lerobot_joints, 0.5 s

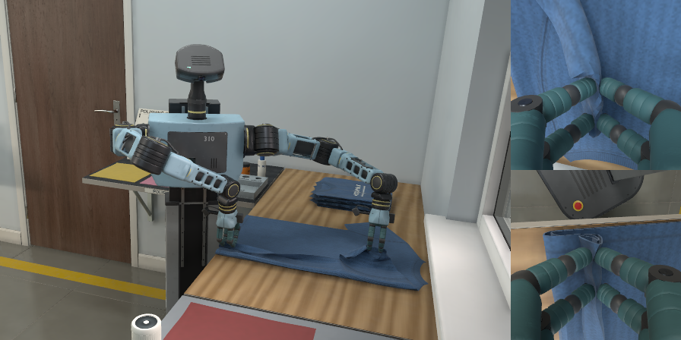R joints 97 -14 -115 112 -87 53 148, 163 111 39, -17 8 -98, -88 44 19, 1, tips 19 -10 129, 19 7 128, -19 8 128, -19 -8 129. L joints 117 119 -121 97 86 -75 -47, 301 587 66, 21 -11 -97, -87 44 -23, 0, tips 19 9 129, 19 -7 128, -19 -8 129, -19 8 128. Torso joints 691. Base. Camera 1684 -106 779, -94 18 -30, 18 98 5
{"right_j1.pos": 97.0, "right_j2.pos": -13.8, "right_j3.pos": -115.5, "right_j4.pos": 111.8, "right_j5.pos": -87.4, "right_j6.pos": 52.9, "right_j7.pos": 148.1, "right_grip.pos": 1, "right_thumb_x.pos": 18.6, "right_thumb_y.pos": -10.4, "right_thumb_z.pos": 128.8, "right_index_x.pos": 18.6, "right_index_y.pos": 6.6, "right_index_z.pos": 128.4, "right_middle_x.pos": -18.6, "right_middle_y.pos": 7.5, "right_middle_z.pos": 128.3, "right_ring_x.pos": -18.6, "right_ring_y.pos": -8.0, "right_ring_z.pos": 128.5, "left_j1.pos": 116.6, "left_j2.pos": 119.2, "left_j3.pos": -120.5, "left_j4.pos": 96.9, "left_j5.pos": 86.4, "left_j6.pos": -75.2, "left_j7.pos": -46.7, "left_grip.pos": 0, "left_thumb_x.pos": 18.5, "left_thumb_y.pos": 9.3, "left_thumb_z.pos": 128.7, "left_index_x.pos": 18.6, "left_index_y.pos": -6.8, "left_index_z.pos": 128.2, "left_middle_x.pos": -18.6, "left_middle_y.pos": -8.2, "left_middle_z.pos": 128.6, "left_ring_x.pos": -18.6, "left_ring_y.pos": 7.5, "left_ring_z.pos": 128.4, "t1.pos": 691.3, "forward.pos": 0.0, "left.pos": 0.0, "turn_left.pos": 0.0}

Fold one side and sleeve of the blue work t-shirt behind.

{"right_j1.pos": 93.4, "right_j2.pos": -14.0, "right_j3.pos": -116.3, "right_j4.pos": 110.6, "right_j5.pos": -90.1, "right_j6.pos": 53.2, "right_j7.pos": 148.5, "right_grip.pos": 0, "right_thumb_x.pos": 18.6, "right_thumb_y.pos": 8.4, "right_thumb_z.pos": 118.9, "right_index_x.pos": 18.6, "right_index_y.pos": -20.4, "right_index_z.pos": 111.1, "right_middle_x.pos": -18.6, "right_middle_y.pos": -19.4, "right_middle_z.pos": 111.1, "right_ring_x.pos": -18.6, "right_ring_y.pos": 19.9, "right_ring_z.pos": 110.4, "left_j1.pos": 117.9, "left_j2.pos": 122.1, "left_j3.pos": -125.7, "left_j4.pos": 93.4, "left_j5.pos": 86.6, "left_j6.pos": -70.5, "left_j7.pos": -52.6, "left_grip.pos": 0, "left_thumb_x.pos": 18.5, "left_thumb_y.pos": -8.7, "left_thumb_z.pos": 118.6, "left_index_x.pos": 18.6, "left_index_y.pos": 20.2, "left_index_z.pos": 110.9, "left_middle_x.pos": -18.6, "left_middle_y.pos": 20.0, "left_middle_z.pos": 110.4, "left_ring_x.pos": -18.6, "left_ring_y.pos": -20.3, "left_ring_z.pos": 110.3, "t1.pos": 691.6, "forward.pos": 0.0, "left.pos": 0.0, "turn_left.pos": 0.0}
